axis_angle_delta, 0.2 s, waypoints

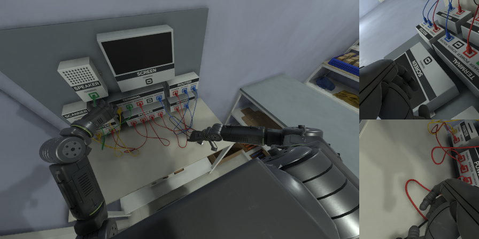R 404 -270 891, 22 -14 -97, 49 87 -2, 16, tips 14 19 91, 14 59 92, 5 36 62, -8 34 55, -18 33 50. L 540 96 1239, 98 5 -18, -5 100 0, 14, tips 14 -21 90, 14 -58 91, 5 -37 62, -8 -34 55, -18 -33 50. Base. Head -25 52. Camera 121 -33 1575, 56 -26 -79, -42 -91 0

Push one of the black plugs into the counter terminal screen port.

right position: 0.5 -1.1 0.4; rotation: -0.09 -0.12 -0.99 16.7; gripper: 1.7; thumb: 0.0 0.0 0.0; index: 0.0 0.0 0.0; middle: -0.1 0.0 0.0; ring: 0.0 0.0 -0.1; little: 0.0 0.0 0.0
left position: 0.0 0.0 0.0; gripper: 1.4; thumb: 0.0 0.0 0.0; index: 0.0 0.0 0.0; middle: 0.0 0.0 0.0; ring: 0.0 -0.1 -0.1; little: 0.0 0.0 0.0
base: 0.0 0.0 0.0
